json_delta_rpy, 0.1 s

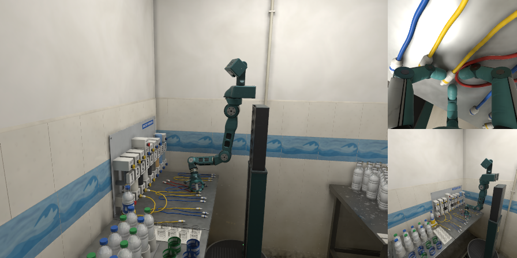R 315 26 3, -17 1 -98, 17 -98 -4, 26, tips 0 -21 136, 19 11 136, -19 11 136. Base. Camera 155 1746 849, 11 -97 -20, -99 -11 1

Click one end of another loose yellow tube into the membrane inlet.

{"arm": {"position": {"x": -0.1, "y": 0.1, "z": -0.5}, "grip": 0.15, "thumb": {"thumb_x": 0.0, "thumb_y": -2.4, "thumb_z": 0.0}, "index": {"index_x": -1.5, "index_y": -0.9, "index_z": 0.1}, "middle": {"middle_x": 1.5, "middle_y": -0.8, "middle_z": 0.0}}}
